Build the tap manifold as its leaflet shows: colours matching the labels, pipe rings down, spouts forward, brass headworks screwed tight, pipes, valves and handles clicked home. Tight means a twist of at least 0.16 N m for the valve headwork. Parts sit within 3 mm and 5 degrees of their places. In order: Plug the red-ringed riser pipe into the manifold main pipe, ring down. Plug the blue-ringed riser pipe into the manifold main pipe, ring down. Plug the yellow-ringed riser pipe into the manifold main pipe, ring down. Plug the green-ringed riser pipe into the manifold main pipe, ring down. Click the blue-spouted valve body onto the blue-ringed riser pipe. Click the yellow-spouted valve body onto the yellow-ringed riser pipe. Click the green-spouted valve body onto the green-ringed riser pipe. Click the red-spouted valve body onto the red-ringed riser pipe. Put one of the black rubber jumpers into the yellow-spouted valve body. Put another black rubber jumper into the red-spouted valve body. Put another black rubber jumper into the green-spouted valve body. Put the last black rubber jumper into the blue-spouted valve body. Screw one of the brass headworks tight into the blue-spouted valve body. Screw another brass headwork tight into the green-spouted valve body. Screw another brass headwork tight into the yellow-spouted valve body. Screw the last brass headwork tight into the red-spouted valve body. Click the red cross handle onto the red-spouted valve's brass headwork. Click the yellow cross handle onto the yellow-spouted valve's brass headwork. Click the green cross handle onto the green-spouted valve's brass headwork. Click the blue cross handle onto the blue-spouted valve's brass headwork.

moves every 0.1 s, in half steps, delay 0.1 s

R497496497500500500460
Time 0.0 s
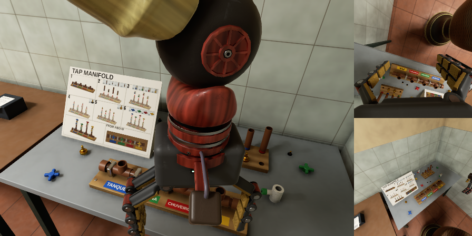C534 R505580297500600500400500495132e417458275

R499498501500500500460
R499500507500500500460
R499504521
R500510538
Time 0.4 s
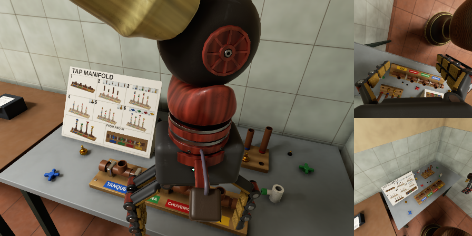C534 R505580299500600500400500495125e418459276

R503516562500500500460
R503524582500502500460
R503528598501502499460
R504530605501502499460
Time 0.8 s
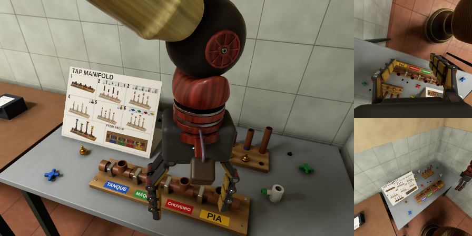C534 R506586315500600499400500496091e423462283

R504530607503502500460
R506530606503504500462
R506530606
R506530606501502499500
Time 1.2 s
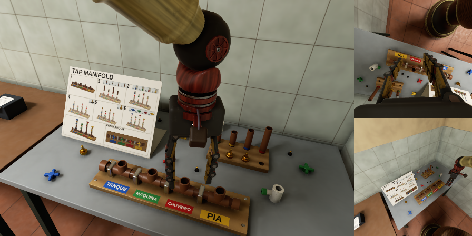C534 R508593338500600499400500499054e430468294

R506530609501502499500
R506530609
R506530609503502500500
R506530606503504500500
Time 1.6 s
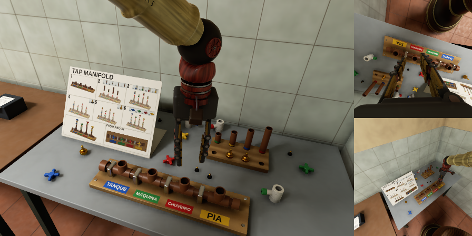C534 R509600361500600499400500500043e437477307

R506530606
R506530606504502498500
R504528605504502498500
R506526600
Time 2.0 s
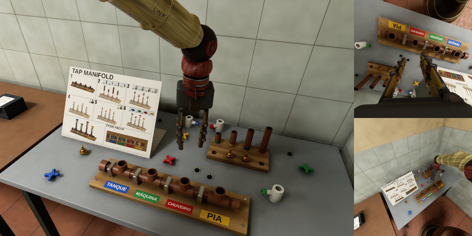C534 R510607383499600499400499502043e442488321

R505522586501502499500
R503518565
R502508542
R501502520
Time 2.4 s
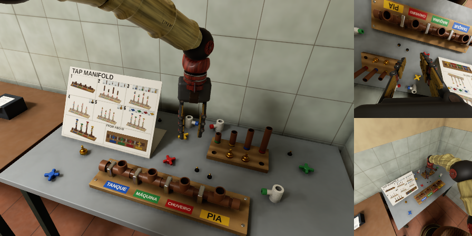C534 R511611398500600499400500503043e445497330

R500498506
hold
hold
hold
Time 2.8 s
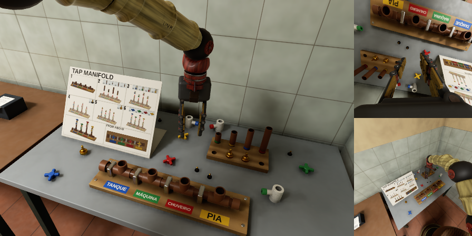C534 R512612399500600500400500503043e445498331

hold
hold
R496492496
hold
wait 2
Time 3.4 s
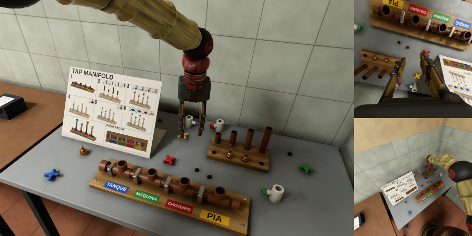C534 R511611399500600500400500503043e445497330

hold
B500498500
B502491500
B504481500
B506469500
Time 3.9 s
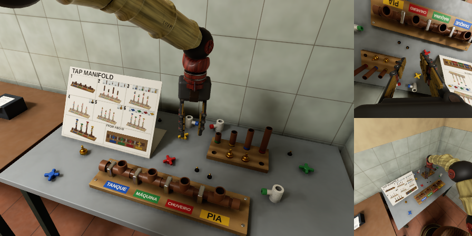C534 R513611399500600500400500503043e448498331

B508459500
B510451500
B512444500
B512438500
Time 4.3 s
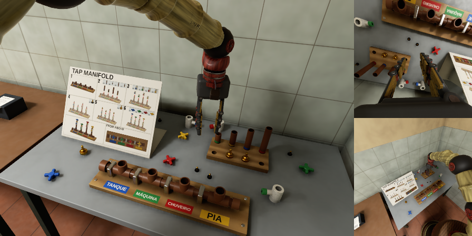C534 R531611404500600500400500503043e468498336

B513435500
B513434499
B513435499
B512439500
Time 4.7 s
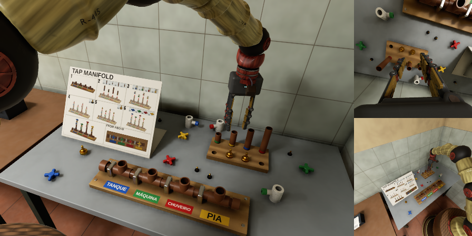C534 R558611410500600500400500503043e494498343

B511444500
B510451500
B508460500
B506471500
